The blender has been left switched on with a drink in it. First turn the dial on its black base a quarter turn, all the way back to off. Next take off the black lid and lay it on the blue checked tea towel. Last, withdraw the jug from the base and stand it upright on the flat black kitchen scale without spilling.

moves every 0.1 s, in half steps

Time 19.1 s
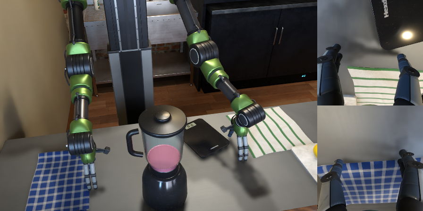C537 R426717438500600500515500401126t500425646i512574647m488574647e417630501 L578717468500600500485500599126t500575645i512426647m488426647e545632524

R498498504t500501500i500499500m500499500 L497498503t500499500i500501500m500501500
R503496497499504499500t500509500i500491500m500491500 L497494491496502498500t500491500i500509500m500509500
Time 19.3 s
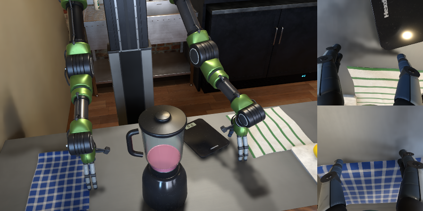C537 R426717438500600500515500401126t500426646i512573647m488573647e417630501 L578717468500600500485500599126t500574646i512427647m488427647e545632524

R510492490496510496500t500512500i500488500m500488500 L496486473490504496500t500488500i500512500m500512500
R517486478493520493500t500511500i500489500m500489500 L493476446482506493500t500489500i500511500m500511500
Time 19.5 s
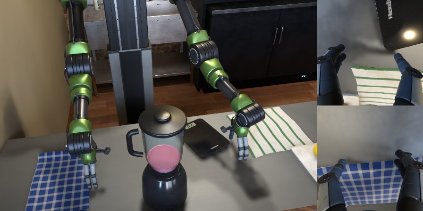C537 R428716436501600499511499401111t500435646i512563647m488563647e417630500 L578716465501600497487503599112t500565646i512436647m488436647e544632524

R525482468490528493500t500510499i500490499m500490499 L488468423475508488500t500489500i500511500m500511500
R531476463490536490500t500511500i500489500m500489500 L477460409466508485500t500489500i500511500m500511500
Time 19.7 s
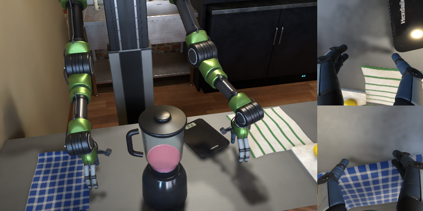C537 R430715433503600496501496400099t500441646i512557647m488557647e417628499 L577713457505599488489512599100t500559646i512442647m488442647e543631523

R533472460489540488500t500511500i500489500m500489500 L464456404462510484500t500489500i500511500m500511500
R533466460490542487500t500512500i500488500m500488500 L447454415459508484500t500489500i500511500m500511500
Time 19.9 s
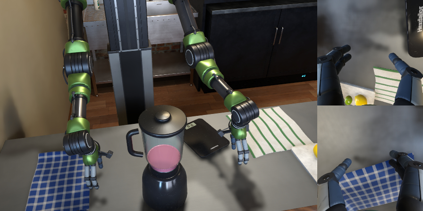C537 R434712429506599492488493401086t500448646i512551647m488551647e417627497 L574709448510597477493524597086t500552646i512449647m488449647e540633523

R533462460492544486500t500511500i500489500m500489500 L432456429458508482500t500489500i500511500m500511500
R532458464493544484500t500503500i500498500m500498500 L416462456457506483500t500489500i500511500m500511500
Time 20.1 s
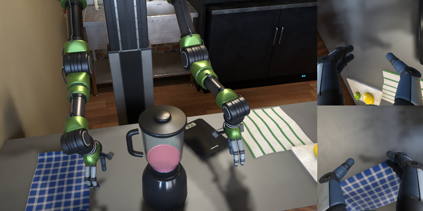C537 R436710426508599490478492403075t500453646i512545647m488545647e416626497 L570706443513594467496533594076t500547646i512454647m488454647e535636526

R530454465493544484500t500512499i500491499m500491499 L406466474457506483500t500489500i500511500m500511500
R530448471496542484500t500502500i500498500m500498500 L400470491455506485500t500496500i500503500m500503500
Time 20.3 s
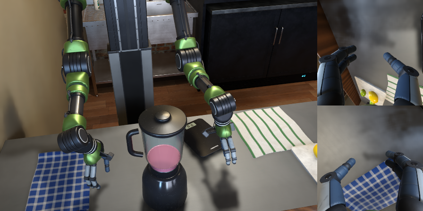C537 R440705421512598486461491408065t500459645i512541646m488541646e416626497 L560702439518586452501549587060t500539646i512462647m488462647e530642533

R529442472496542484500t500511498i500491499m500491499 L398474501455506485500t500488498i500510499m500510499
R527434479498542483500t500498500i500501500m500501500 L396480510456506486500t500496499i500503499m500503499
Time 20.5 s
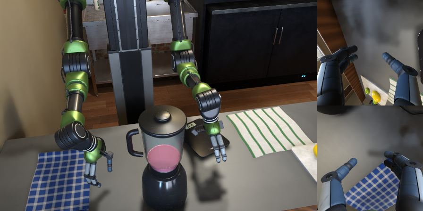C537 R443700418514598483449493414059t500462645i512538646m488538646e415627497 L550700438521577440505560580052t500534645i512465647m488465647e524647541

R527426485498542483500i500501500m500501500 L396484516456506486500t500489498i500509499m500509499
R526416492499542482500 L398488523456506486500t500503500i500499500m500499500
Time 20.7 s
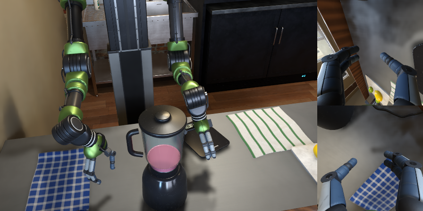C537 R445693417517597481438495422064t500459645i512540646m488540646e415629499 L541698439523568430509570571045t500531644i512468646m488468646e520652550

R524408496499542482500 L396490530456508486500t500504501
R520398503500542480500 L396494536455508488500
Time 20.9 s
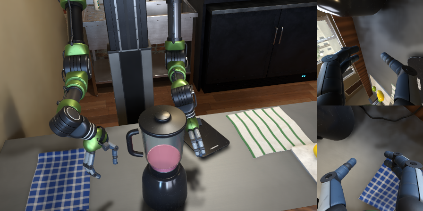C537 R447687416519596479430498429065t500458645i512540646m488540646e414632502 L534698441524560424513576564050t500534645i512467646m488467646e517654559

R517386509502542482500 L394496540455508488500
R515376513503540480500 L397498540456510489500
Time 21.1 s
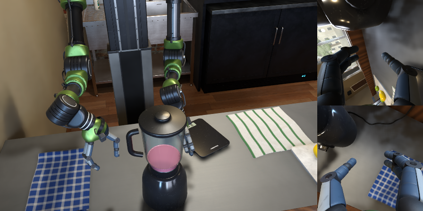C537 R448677417521595477421502438065t500458645i512540646m488540646e414634505 L525697444525548416517583552053t500536646i512466646m488466646e515656568

R514372514505538482500 L397502537456510489500
R512370513506534483500 L402506533459512492500
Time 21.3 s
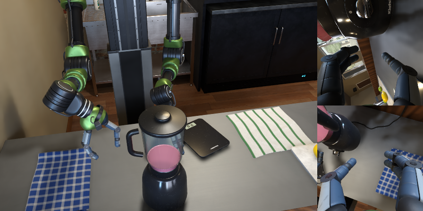C537 R450665418524594475415508449065t500458645i512540646m488540646e413636506 L515697447524535410522589540053t500536646i512466646m488466646e515657576

R514370512507532485500 L407510530462512492500
R520370509509528486500 L419512528466512494500
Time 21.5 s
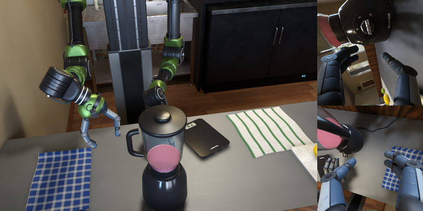C537 R451651419526593475409514460065t500458645i512540646m488540646e413635506 L505697450521521404526593526053t500536646i512466646m488466646e515657580

R525370506512526489500 L429514527472512494500
R537372501514524495500 L441514523477510497500
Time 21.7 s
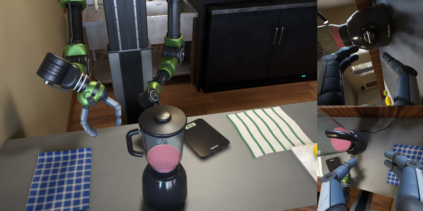C537 R453642419527593475408518466065t500458645i512540646m488540646e414633503 L500698452519514403528594519053t500536646i512466646m488466646e516657582

R550376497516522499500 L454512519483510497500
R568388490518522505500 L470508512
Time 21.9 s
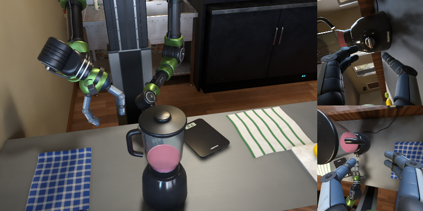C537 R458628419525594479405520476065t500458645i512540646m488540646e416628499 L494700454516507401530595512053t500536646i512466646m488466646e516657582

R584400484521520508500 L486504505494504500500
R601416481522520512500
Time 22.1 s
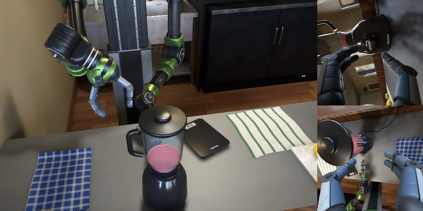C537 R466620417521596484403519483065t500458645i512540646m488540646e421621493 L493700454515506401530595510053t500536646i512466646m488466646e516657582

R614432480521520516500
R616452483519518517500
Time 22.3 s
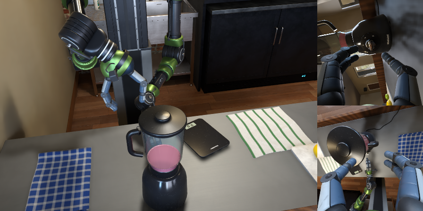C537 R476614415515598490401514490065t500458645i512540646m488540646e428612489 L493700454515506401530595510053t500536646i512466646m488466646e516657582

R612466487517516520500
R599480494512514519500
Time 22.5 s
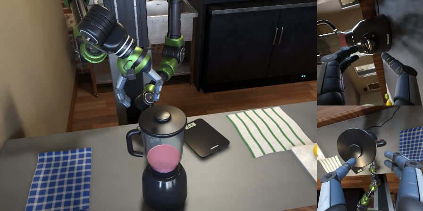C537 R486612414509600495400508496065t500458645i512540646m488540646e436603486 L493700454515506401530595510053t500536646i512466646m488466646e516657582

R586488498509512519500
R568496502507510513500 L498498504
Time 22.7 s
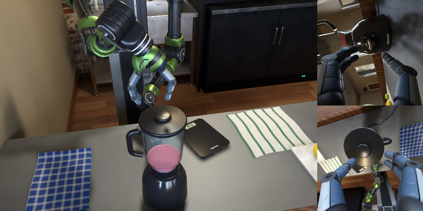C537 R492611413504600498400504499065t500458645i512540646m488540646e442596485 L493700454515506401530595510053t500536646i512466646m488466646e516657583

R554498504505508511500
R532500505
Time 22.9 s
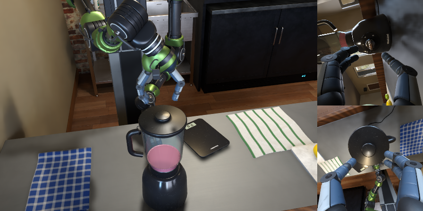C537 R498611414499600500400499502065t500458645i512540646m488540646e446591485 L493700454515506401530595510053t500536646i512466646m488466646e516657583

R517498503 L499498501
R503498503
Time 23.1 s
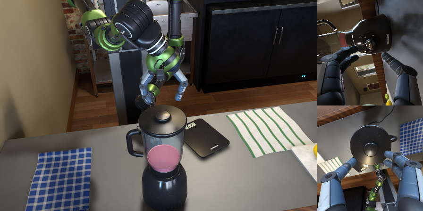C537 R499611414499600501400499503065t500458645i512540646m488540646e447590485 L493700454515506401530595510053t500536646i512466646m488466646e516657583

hold
hold
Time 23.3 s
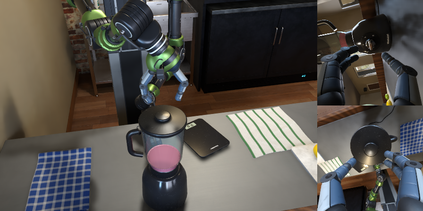C537 R499611414499600500400499502065t500458645i512540646m488540646e447590485 L493700454515506401530595510053t500536646i512466646m488466646e516657583

hold
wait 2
R497498506 L498498504
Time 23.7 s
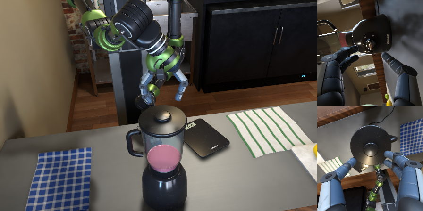C537 R499611414499600500400499502065t500458645i512540646m488540646e447590485 L493700454515506401530595510053t500536646i512466646m488466646e516657583

hold
hold
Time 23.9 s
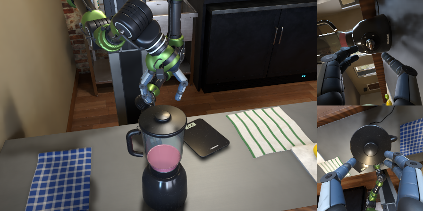C537 R499611414499600500400499502065t500458645i512540646m488540646e447590485 L493700454514506401530595510053t500536646i512466646m488466646e516657583

L499498501
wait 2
L500500486
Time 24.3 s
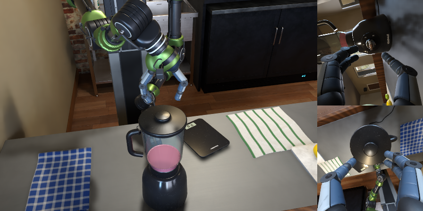C537 R499611414499600500400499502065t500458645i512540646m488540646e447590485 L493700454514506401530595510053t500536646i512466646m488466646e516657583

L501502469
L501504452
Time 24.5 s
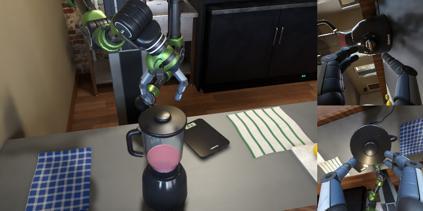C537 R499611414499600500400499502065t500458645i512540646m488540646e447590485 L493700453515506401530595510053t500536646i512466646m488466646e515657581

L503506445
L505504445
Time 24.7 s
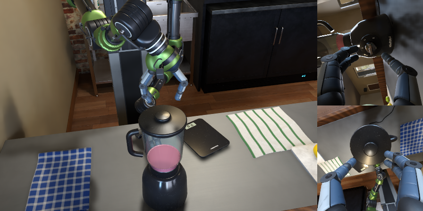C537 R499611414499600500400499502065t500458645i512540646m488540646e447590485 L494701447515506401530595510053t500536646i512466646m488466646e514657576

L505502451
L504500463
